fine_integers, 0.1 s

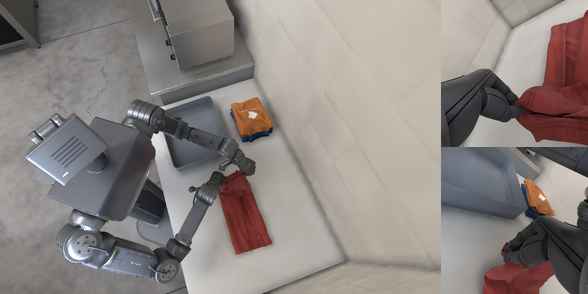R 324 159 109, 1 0 -100, 0 100 0, 0, tips 13 31 106, 19 42 106, 5 43 107, -10 38 102, -24 40 92. L 446 240 108, -1 0 -100, -99 15 1, 0, tips 11 -31 105, 15 -42 105, 2 -42 106, -11 -38 102, -23 -40 92. Base. Camera 492 -98 1208, -17 36 -92, 95 32 -5
32436,15945,10903,-27,31339,7,0,1279,3098,10615,1923,4215,10556,470,4310,10674,-1028,3814,10244,-2354,3960,9192,44571,24046,10790,20392,-23839,-72,0,1123,-3139,10495,1481,-4223,10531,194,-4191,10555,-1077,-3779,10245,-2342,-3977,9161,0,0,0

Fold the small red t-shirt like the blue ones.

34795,12780,12219,83,31357,2,0,1507,6061,9330,1576,2750,9866,428,3323,10190,-1026,3799,10238,-2350,3956,9192,46722,21184,12109,19889,-24300,14,0,1515,-5613,9414,1637,-2925,9946,384,-3502,10189,-1076,-3821,10208,-2334,-4059,9159,16,-9,-2
